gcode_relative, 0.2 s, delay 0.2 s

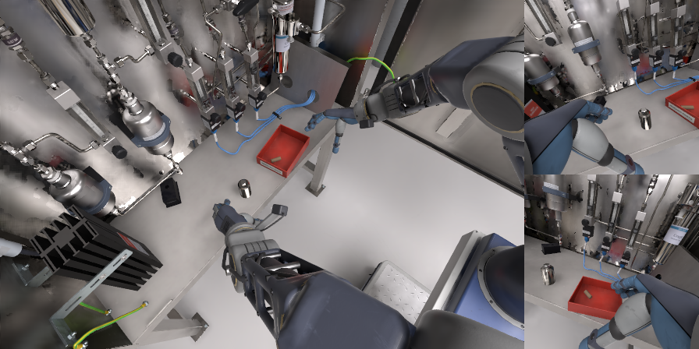R 718 -184 142, 8 54 -84, 99 -15 0, 81, tips 13 -11 103, 18 88 105, 3 90 105, -11 90 102. L 732 115 154, 11 -49 -87, -98 -20 -1, 81, tips 12 11 103, 17 -87 105, 3 -89 105, -11 -90 102. Camera 536 232 743, 34 -33 -88, -75 -66 -4

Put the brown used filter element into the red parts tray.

M2
